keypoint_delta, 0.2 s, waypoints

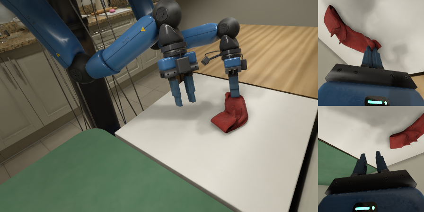R 37 292 437, 12 93 -35, 94 0 34, 30. L 225 377 568, 5 88 -46, 26 44 86, 6. Base. Camera 1199, -7 57 82, 99 12 0

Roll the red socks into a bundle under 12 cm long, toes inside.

R500500500 L499501500499497496502501504
